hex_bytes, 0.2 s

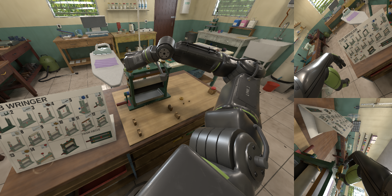R -89 235 485, -35 59 72, -90 -1 -43, 8, tips 15 31 124, 16 64 125, 7 45 62, -10 43 56, -22 41 51. L -466 188 -49, 0 100 0, 44 0 -90, 40, tips 14 -20 124, 24 -74 126, 7 -75 125, -10 -40 66, -22 -40 59. Base. Head -41 42. Camera 528, 0 67 74, 100 0 0

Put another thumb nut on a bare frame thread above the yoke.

81580180D800800800FFF8008008008008008008008008008008008008008008008018057FF80080080095B800800800800800800800800800800800800800800800800800800800800
